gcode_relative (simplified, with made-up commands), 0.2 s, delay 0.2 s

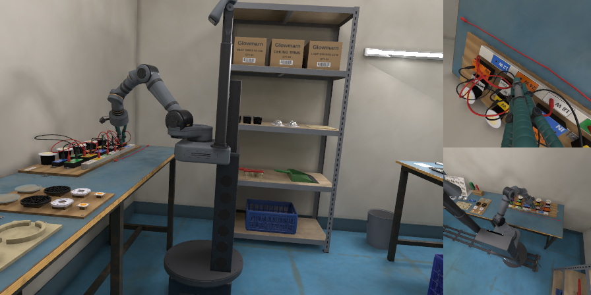R 539 -165 842, 9 -50 -86, -92 28 -26, 10. Base. Camera -146 1584 1124, 5 -99 -16, -100 -6 6

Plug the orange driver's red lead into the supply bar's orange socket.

G91 G1 X-1.2 Y-2.6 Z-4.4 A0.0 B0.0 C0.0 S0.0
